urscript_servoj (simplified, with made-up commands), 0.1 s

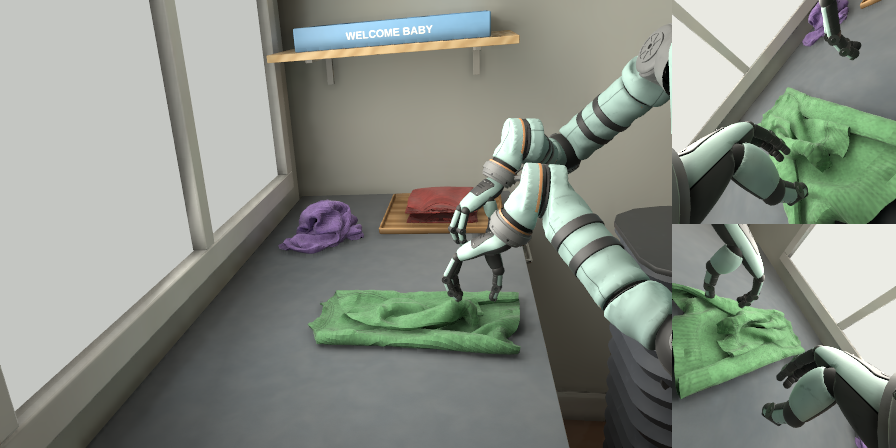R joints 37 37 -44 127 58 -103 76, 419 -82 877, 1 0 -100, 91 41 1, 32, tips 13 17 104, 18 62 106, 3 61 105. L joints 26 23 -35 124 46 -117 81, 423 93 855, 0 1 -100, -99 13 0, 40, tips 13 -13 105, 18 -66 105, 4 -66 105. Torso joints 250. Base. Camera 438 987 1290, 21 -92 -32, -98 -19 -9
right: servoj([0.6515, 0.6535, -0.7605, 2.2105, 1.0111, -1.7977, 1.3185])
right: rq_move(155)
right: set_thumb([0.013, 0.017, 0.104])
right: set_index([0.018, 0.062, 0.106])
right: set_middle([0.003, 0.061, 0.105])
left: servoj([0.4568, 0.3996, -0.6195, 2.1633, 0.7968, -2.0383, 1.4172])
left: rq_move(128)
left: set_thumb([0.013, -0.013, 0.105])
left: set_index([0.018, -0.066, 0.105])
left: set_middle([0.004, -0.066, 0.105])
set_torso([0.250])
set_base([0.000, 0.000, 0.0000])

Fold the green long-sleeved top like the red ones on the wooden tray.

right: servoj([0.6514, 0.6128, -0.7898, 2.2137, 0.9851, -1.8386, 1.3653])
right: rq_move(154)
left: servoj([0.4497, 0.4887, -0.5967, 2.1990, 0.8729, -1.9381, 1.2927])
